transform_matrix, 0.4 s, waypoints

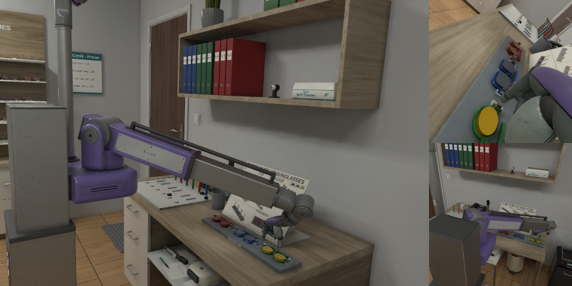R 556 -383 60, 1 11 -99, 4 99 11, 38, tips 15 8 122, 15 87 123, 6 36 87, -8 31 78, -18 32 70. Base. Camera -307 -1211 618, 57 81 -15, 82 -57 4
matrix: -0.999 0.040 0.006 0.556 0.040 0.993 0.114 -0.383 -0.002 0.115 -0.993 0.060; gripper: 0.038; thumb: 0.015 0.008 0.122; index: 0.015 0.087 0.123; middle: 0.006 0.036 0.087; ring: -0.008 0.031 0.078; little: -0.018 0.032 0.070
base: 0.000 0.000 0.000

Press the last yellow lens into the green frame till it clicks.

matrix: -0.999 0.040 0.002 0.556 0.040 0.996 0.075 -0.400 0.001 0.075 -0.997 0.059; gripper: 0.039; index: 0.015 0.088 0.123; ring: -0.008 0.031 0.077
